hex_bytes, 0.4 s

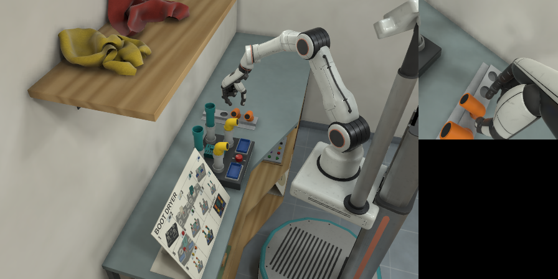R 117 1156 1553, 23 97 -7, -92 24 32, 27, tips 22 33 176, 21 101 178, 9 62 105, -14 57 94, -30 56 84. Base. Camera 1283, -1 67 74, 100 2 0

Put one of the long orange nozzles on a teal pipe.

80386799C80E8087FDCC7800800800800800800800800800800800800800800800800800800
